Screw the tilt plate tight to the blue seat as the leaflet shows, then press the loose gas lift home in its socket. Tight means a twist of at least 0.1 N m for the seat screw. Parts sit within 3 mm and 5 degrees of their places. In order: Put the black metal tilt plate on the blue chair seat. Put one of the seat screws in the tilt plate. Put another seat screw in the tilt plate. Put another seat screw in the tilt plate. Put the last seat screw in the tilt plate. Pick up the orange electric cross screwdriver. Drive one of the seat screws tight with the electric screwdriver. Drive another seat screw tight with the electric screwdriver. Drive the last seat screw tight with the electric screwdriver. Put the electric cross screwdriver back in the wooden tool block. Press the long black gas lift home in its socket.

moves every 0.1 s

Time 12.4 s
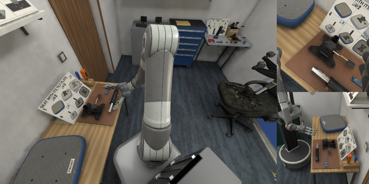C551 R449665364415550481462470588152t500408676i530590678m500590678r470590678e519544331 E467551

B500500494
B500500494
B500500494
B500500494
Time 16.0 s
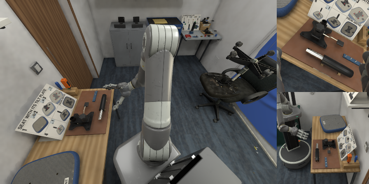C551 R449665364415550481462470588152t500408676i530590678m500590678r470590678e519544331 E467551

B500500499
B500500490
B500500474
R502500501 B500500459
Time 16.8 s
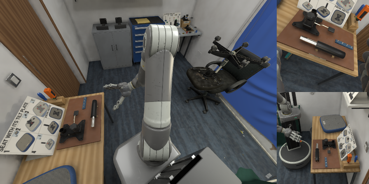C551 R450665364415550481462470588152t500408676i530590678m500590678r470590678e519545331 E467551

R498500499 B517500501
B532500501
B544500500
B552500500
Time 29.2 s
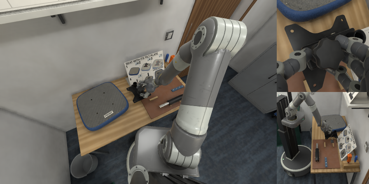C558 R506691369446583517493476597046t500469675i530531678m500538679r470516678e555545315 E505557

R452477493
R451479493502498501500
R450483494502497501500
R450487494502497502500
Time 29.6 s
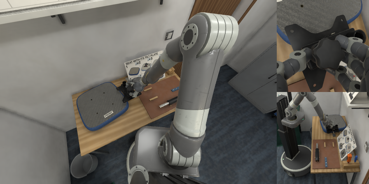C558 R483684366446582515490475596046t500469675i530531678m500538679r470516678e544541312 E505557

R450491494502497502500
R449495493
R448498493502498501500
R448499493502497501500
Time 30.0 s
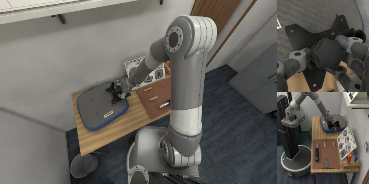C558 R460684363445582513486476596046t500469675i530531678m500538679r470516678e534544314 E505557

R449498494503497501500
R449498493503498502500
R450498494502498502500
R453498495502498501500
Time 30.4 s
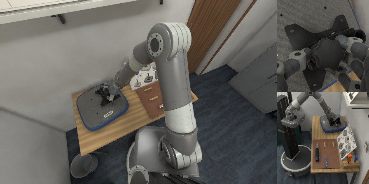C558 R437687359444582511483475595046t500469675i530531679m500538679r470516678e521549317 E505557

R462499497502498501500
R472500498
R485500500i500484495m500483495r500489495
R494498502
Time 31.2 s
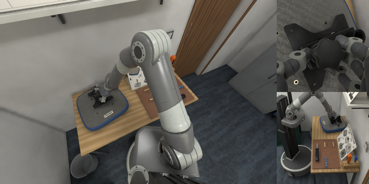C558 R423690358444582511481475595046t500469675i530531679m500538679r470515677e512554318 E505557

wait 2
R500493501
R500492502
R500492502
hold
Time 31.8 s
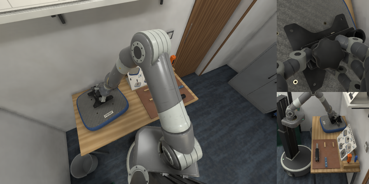C558 R423690358444582511481475595046t500469675i530530679m500538679r470516677e511554317 E505557

hold
R501494499
R501495496503500501500
R502497494
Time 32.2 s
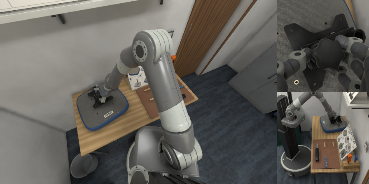C558 R423690357444582512481474595046t500469675i530530679m500538679r470515677e513554318 E505557

R503499493503500501500
R503499492503501501500
R503499491503501500500
R502495492504501501500e528520520
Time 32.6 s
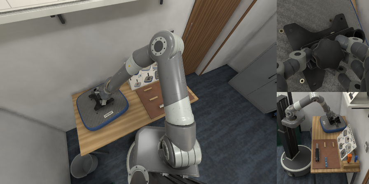C558 R424693353446583515482472594046t500468675i530531679m500538679r470515677e527562330 E505557

R500496487504500502500e521519516
R501500486504500502500e519521516
R503503487504501501500t500526490i500484494m500482494r500491496e514522515
R503503487e511520513
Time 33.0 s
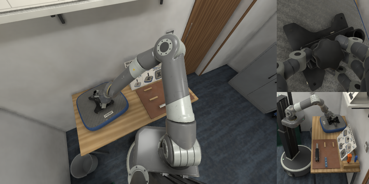C558 R425695347447582518484468593046t500468675i530530678m500538678r470515677e533569336 E505557

R502502489503500501500e507516509
R502501494e504512506
R502499498e503510504
Re504506503
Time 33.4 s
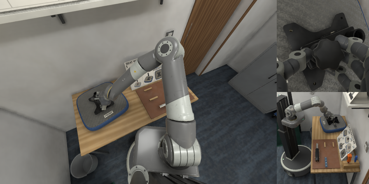C558 R425697345447582519484468593046t500468675i530530678m500538678r470515677e535573339 E505557

R502496499e502504502
Rm500482495r500492498e502503502
R502496499502500501500e503503501
Re502503502
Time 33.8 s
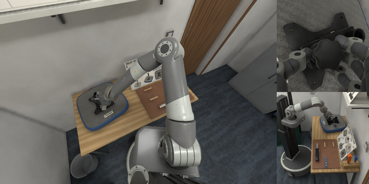C558 R425697345447582519484468593046t500468675i530530678m500538678r470514677e535573339 E505557

Re502503502
Re502503502
Re502503502
Re501503501
R502496499503501500500e500502500
R502497499e498502500
R501497499503501499500e497503500
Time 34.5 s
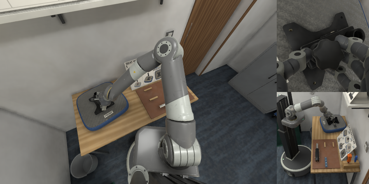C558 R425698345448583521484467593046t500468675i530530678m500538678r470514677e533573339 E505557

R501497499503501499500e497503500
R502498498503501500500e499504501
R502498499e499504501
R502498500e501503501
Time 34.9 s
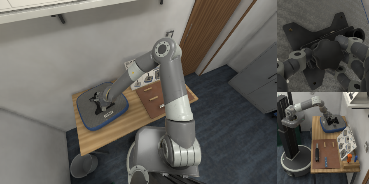C558 R425699345450584523485466593046t500468675i530530678m500538678r470514677e532573339 E505557

Re502503502
Re502504502
Re502504503
Re503504503
Re503504503
Re503504503
R501500500500500500500t500524493r500494498e503504503
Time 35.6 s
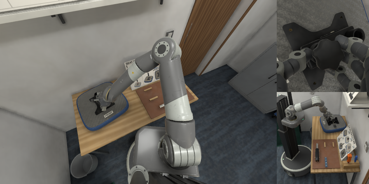C558 R425699345450584522485466593046t500468675i530530678m500538678r470514677e532573339 E505557

Rt500514497i500495499m500487497r500503501
Rt500498505i500518506m500505503r500533507
Rt500466508i500556501m500528505r500570503
Rt500446502i500584483m500547500r500590487
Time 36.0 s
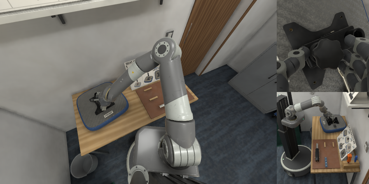C558 R425699346450584522485466593077t500454682i530564684m500554683r470561685e532574339 E505557

Rt500446496i500575473r500580472
Rt500464493
R500500499m500511497
Rt500495498
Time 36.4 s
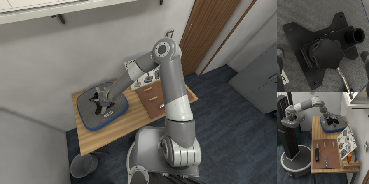C558 R425699345450584523485466593152t500410677i530624658m500588679r470624658e532574340 E505557

Rt500498498m500501499
R500496500t500507499m500490500
R501489500t500510499m500489500
R502479498t500510499m500490499
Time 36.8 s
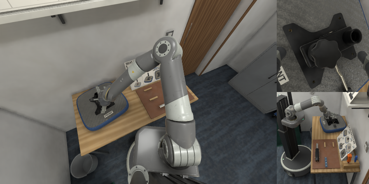C558 R425696345450584523485466593138t500418677i530624657m500579679r470624657e532572338 E505557

R505470496501500500500t500509499m500490499
R512465493504499501500t500507499m500490499e514469480
R519466490505498501500t500506500m500489500e524472481
R528476494505497502500t500507500m500488500
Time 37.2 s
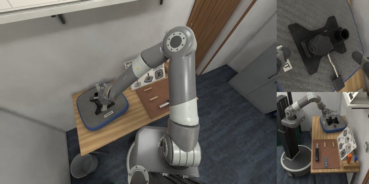C558 R432681342448581527484460590117t500426676i530624657m500567678r470624657e538559330 E505557

R536488500505495503500t500507500m500487500
R539498514504495503500t500508500m500488500
R539504527501495502500t500508500m500488500
R536506535t500509500m500488497
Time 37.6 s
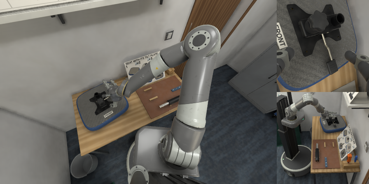C558 R448681350444578526479456587094t500434676i530624657m500551678r470624657e556557328 E505557

R534504539499500501500t500509500m500488492
R536502539498502500500t500510500m500487486
R540501537497504499500t500510500m500488486
R541502533498505498500t500510500m500489490
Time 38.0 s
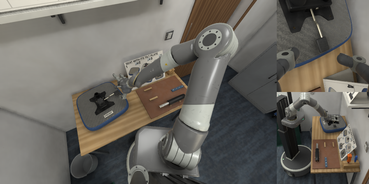C558 R465682367445579526482458589066t500445676i530624657m500534663r470624657e563554323 E505557

R544504529498505498500t500509498m500490495
R546507525498504498500t500511490m500491498
R548510521499503497500t500512486
R546515515498501495500t500512484m500495500
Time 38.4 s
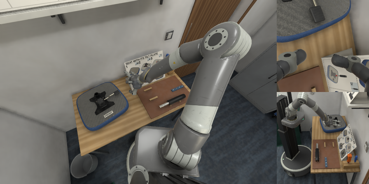C558 R486686377449582527485461591042t500459666i530624657m500525660r470624657e567551319 E505557

R545521510497500494500t500511489m500495500e493498500
R544524507497499494500t500509494e493502504
R544526506496499494500t500507499
R545522509497500494500t500505501
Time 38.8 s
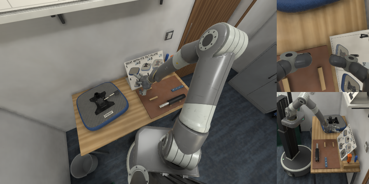C558 R506696380456587521480467592027t500470657i530624657m500521660r470624657e565552321 E505557

R545517512499501494500t500506501
R547509517501501493500t500506500
R548503519502502493500t500505500
R549499519501501493500t500501499i500499501m500497499r500499500
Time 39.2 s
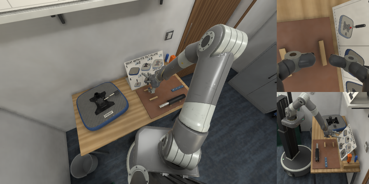C558 R527700388465591523479468592022t500475658i530624657m500520660r470624657e566553321 E505557

R550498517500499493500t500500499i500501500m500500501r500500499
R550498517500498492500t500501499i500500501m500497499r500500499
R550499517499496492500t500502500i500500499m500501500r500502499
R550500517498495491500i500499500m500501500r500501500
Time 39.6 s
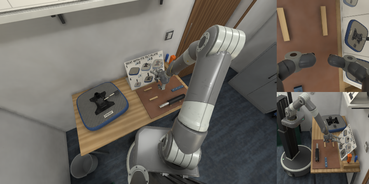C558 R550699395474594521471472591019t500476657i530624658m500519659r470626656e566554322 E505557

R549502518498495490500i500501499
R548506515498496490500r500499501
R548510509496496490500e494514514
R548514502495497491500e495516515
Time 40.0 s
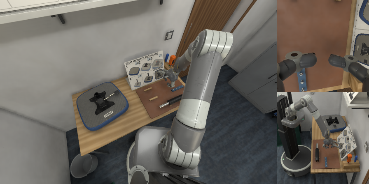C558 R572702401486598515461481590020t500477657i530625656m500520660r470625657e564559327 E505557

R546519496494498491500e499518515
R542524493493499492500e501521515
R536527493494500493500e501524516
R525527495496500495500e501523514
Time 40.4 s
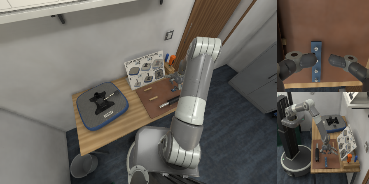C558 R590713398496600505459494591020t500477657i530625657m500520660r470625657e565569334 E505557

R514524497497500497500
R506518498
R502511500
R500505500
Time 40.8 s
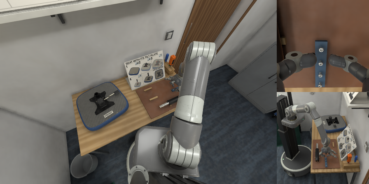C558 R592720397498600503459496591020t500477657i530625657m500520660r470625657e566575338 E505557

hold
hold
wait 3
R501501499
R501502499
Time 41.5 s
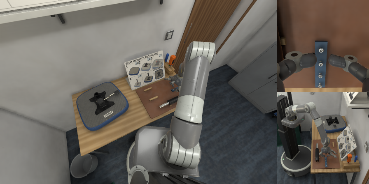C558 R592720397498600503459496591020t500477657i530625657m500520660r470625657e566575338 E505557

R500502499
hold
hold
R500504500
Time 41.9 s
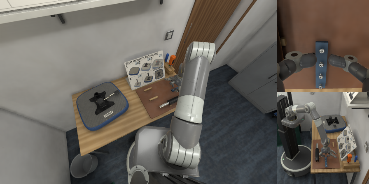C558 R592721397498600503459496591020t500477657i530625657m500520660r470625657e566576338 E505557

R500509500500499499500
R500512501500498499500
R500512501
R501509500
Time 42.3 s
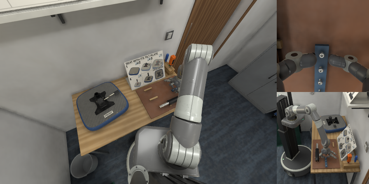C558 R592726397499600503457497590020t500477657i530625657m500520660r470625657e567579340 E505557

R500505500
R500502500
hold
R500500500
Rt500504500m500496500
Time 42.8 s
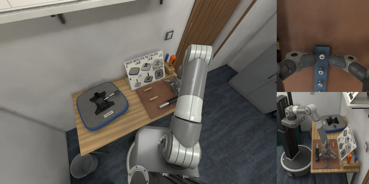C558 R592727397499600503457497590019t500477657i530625657m500520660r470625657e567580340 E505557

Rt500505500m500495500
hold
Rt500504500m500495500
Rm500495500
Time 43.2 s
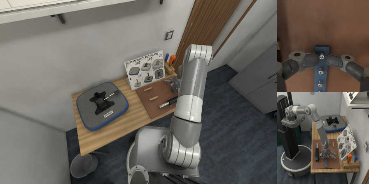C558 R592727397499600503457497590009t500482658i530625657m500514660r470625657e567580340 E505557

Rt500503500m500495500
Rt500504500m500495500
Rt500504500m500495500
Rt500499500m500499500
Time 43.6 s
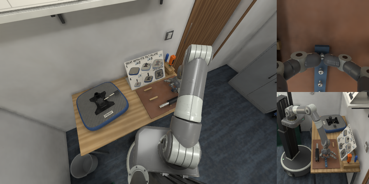C558 R592727397499600503457497590003t500485658i530625657m500511661r470625657e567580340 E505557

Rt500501499i500498502m500497498r500499501
Rt500502498i500493506m500495496r500495505
R500499500i500493506r500492507
R500496500t500504498i500492506m500495497r500492507
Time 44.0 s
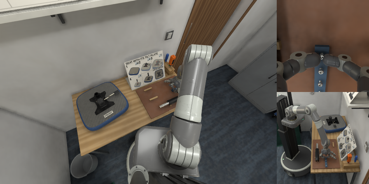C558 R592727397499600503457497590003t500484658i530619662m500510660r470619662e567580340 E505557

R500494500i500492506r500492506
R500492500i500492506r500494505
R500488500i500492505r500495503
R500485500i500492505r500495503
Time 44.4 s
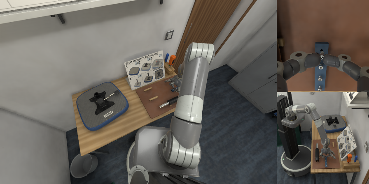C558 R592722397499600503457497590003t500484658i530609669m500510660r470611668e566577339 E505557

R500486500i500492505r500496503
R500489500i500492504r500494504
R500494500
Rm500495498r500500499
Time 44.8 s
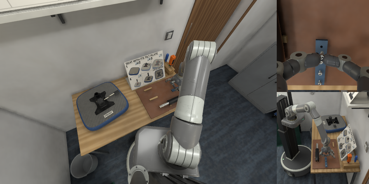C558 R592718397499600503457497590003t500484658i530600673m500510660r470605672e566574337 E505557

Rr500500499
Rr500499500
R499499499r500494503
R496497496
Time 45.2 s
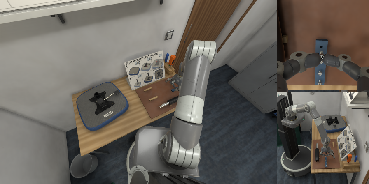C558 R592718397499600503457497590003t500484658i530600673m500510660r470603672e565574337 E505557

R491493493500499500500
R482488488500498500500
R474483482500498500500
R468478477500498500500
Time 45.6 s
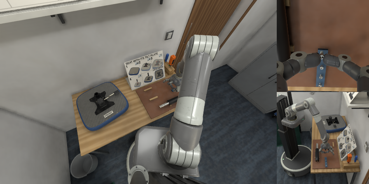C558 R583712390499600504455496589003t500484658i530600673m500510660r470601673e561566333 E505557

R464475474500498500500
R463474473499497500500
R462474473499497500500
R462474473499497501500
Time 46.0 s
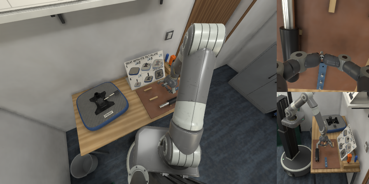C558 R566701378499600504451496587003t500484658i530600673m500510661r470600673e552552323 E505557

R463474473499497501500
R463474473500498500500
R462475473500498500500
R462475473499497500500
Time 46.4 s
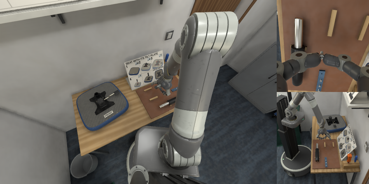C558 R550689366499600505448495585003t500484658i530600673m500510661r470600673e543540309 E505557

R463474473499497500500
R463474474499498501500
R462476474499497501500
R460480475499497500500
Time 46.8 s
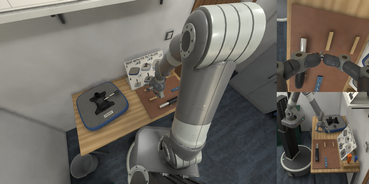C558 R533678355498600505444495583003t500484658i530600673m500510661r470600673e537531293 E505557

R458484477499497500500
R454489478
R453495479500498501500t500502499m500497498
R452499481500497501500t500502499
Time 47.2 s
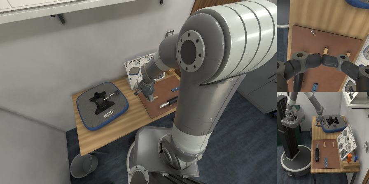C558 R512674345498600505441494581000t500486657i530600673m500507659r470600673e533528283 E505557

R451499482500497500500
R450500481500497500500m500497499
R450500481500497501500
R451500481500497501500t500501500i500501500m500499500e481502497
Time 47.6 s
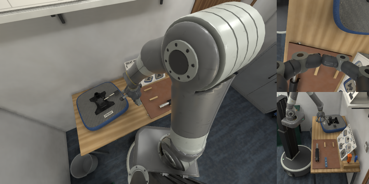C558 R490674337498600505438494578000t500487657i530600673m500507659r470600673e526528281 E505557

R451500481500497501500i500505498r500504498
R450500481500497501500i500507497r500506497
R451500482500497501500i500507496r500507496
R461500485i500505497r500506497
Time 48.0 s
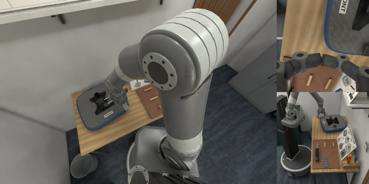C558 R469674328498600505434494575000t500486657i530607670m500507659r470606670e517530280 E505557

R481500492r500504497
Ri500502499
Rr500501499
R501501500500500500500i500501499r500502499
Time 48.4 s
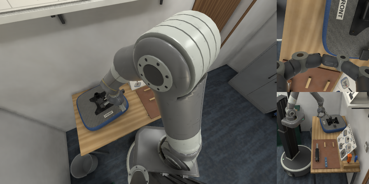C558 R466674327497600505435494575000t500486657i530610668m500507659r470610668e515530279 E505557

R504504502t500496500i500505496m500505500r500506496
R511508504500502500500t500489502i500511491m500514501r500511492
R520515508500503500500t500486501i500513490m500518501r500513490
R527521511500503500500r500510492
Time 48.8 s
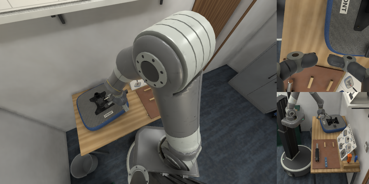C558 R472680330498600506437494577021t500477658i530621660m500521660r470621660e515531282 E505557

R533525513499504500500i500505496
R537528514499505500500i500503498
R538529514500505500500
R538529511500505500500
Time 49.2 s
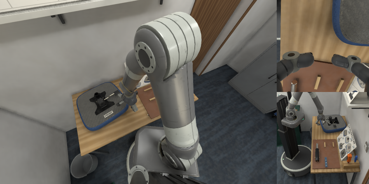C558 R488692336498600504442495582030t500472658i530625656m500526660r470624657e515535292 E505557

R539529506500505500500
R539529501500505500500
R538528495500505500500
R538528491500505500500
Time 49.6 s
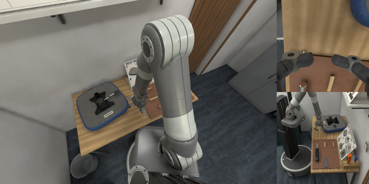C558 R505705335498600504449496586030t500472658i530625657m500526660r470624657e518541305 E505557

R539529489500505500500
R537529489500505500500
R532527491500505500500
R526525492500504500500
